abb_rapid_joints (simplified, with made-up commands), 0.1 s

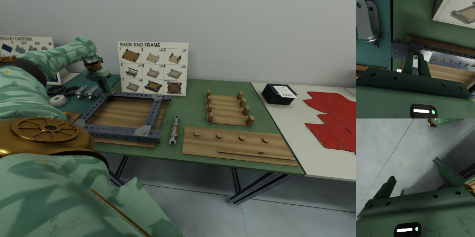R joints 41 122 -22 122 149 -99 47, 341 -457 208, 0 -1 -100, 0 100 -1, 110. L joints 60 94 -52 56 128 -104 -149, 337 749 76, 1 0 -100, 56 -83 0, 14. Torso joints 216. Base. Head 42 46. Camera 181 55 445, 51 47 -72, 67 -74 0
T_ROB_R: MoveAbsJ [40.9,122.1,-22.1,122.0,148.6,-99.1,46.6], v10, fine, tool0;
T_ROB_R: g_MoveTo 110.0;
T_ROB_L: MoveAbsJ [60.4,93.5,-52.4,56.5,128.0,-104.1,-149.4], v10, fine, tool0;
T_ROB_L: g_MoveTo 13.5;
Set_torso [216.2];
Set_base [0.0,0.0,0.0];
Set_head [42.4,45.8];

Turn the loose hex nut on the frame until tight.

T_ROB_L: MoveAbsJ [60.1,93.1,-51.6,55.9,128.0,-105.1,-139.9], v40, fine, tool0;
T_ROB_L: g_MoveTo 27.3;
Set_base [0.0,0.2,0.0];
Set_head [42.2,45.8];
